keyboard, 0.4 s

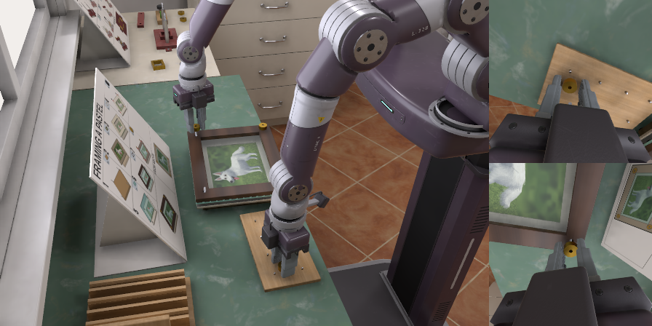R -126 705 1060, 0 100 0, -87 0 -50, 22. L 84 763 637, 0 100 0, -43 0 90, 30. Base. Camera 792, 0 62 79, 100 -1 0

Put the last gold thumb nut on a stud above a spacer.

R> f7 x22 L> a1 f2 x30
